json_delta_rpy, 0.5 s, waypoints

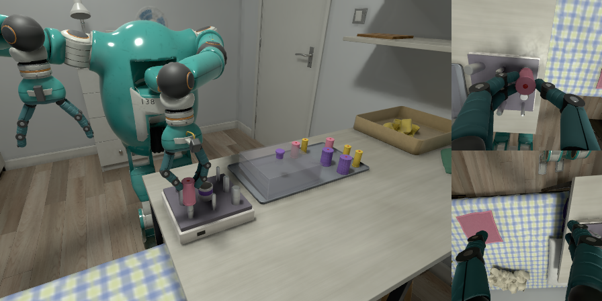R 377 -311 1034, 0 0 -100, 0 100 0, 126, tips 0 -75 146, 12 74 147, -12 74 147. L 594 -47 954, 10 1 -99, 4 -100 0, 23, tips 0 20 145, 12 -20 146, -12 -21 146. Base. Camera 1099 -186 1310, -80 38 -46, 43 91 0

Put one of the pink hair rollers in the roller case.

{"right": {"position": {"x": 0.1, "y": 0.3, "z": 0.3}}, "left": {"position": {"x": 0.3, "y": 0.3, "z": -43.2}, "grip": 0.07, "thumb": {"thumb_x": 0.0, "thumb_y": -9.8, "thumb_z": -3.3}, "index": {"index_x": 0.0, "index_y": 8.0, "index_z": -2.4}, "middle": {"middle_x": 0.0, "middle_y": 7.7, "middle_z": -2.3}}, "base": {"forward": 0.3, "left": -0.1, "turn_left": 0.0}}
